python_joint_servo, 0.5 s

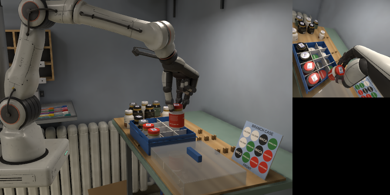R joints 10 11 95 19 68 -94, 639 19 198, 1 -1 -100, 66 75 0, 39, tips 21 36 176, 34 95 178, 9 97 178, -14 61 79, -31 59 72. Torso joints 468. Base. Camera 492 -1003 446, 3 98 -21, 100 -3 -1
arm.servo_j([0.183, 0.193, 1.666, 0.324, 1.181, -1.634])
arm.gripper.move(0.039)
arm.move_thumb(0.021, 0.036, 0.176)
arm.move_index(0.034, 0.095, 0.178)
arm.move_middle(0.009, 0.097, 0.178)
arm.move_ring(-0.014, 0.061, 0.079)
arm.move_little(-0.031, 0.059, 0.072)
torso.move(0.468)
base.move(0.000, 0.000, 0.000)

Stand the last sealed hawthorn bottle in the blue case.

arm.servo_j([0.155, 0.170, 1.698, 0.320, 1.254, -1.740])
arm.gripper.move(0.024)
arm.move_thumb(0.023, 0.054, 0.172)
arm.move_index(0.033, 0.086, 0.176)
arm.move_middle(0.008, 0.087, 0.175)
arm.move_ring(-0.014, 0.062, 0.079)
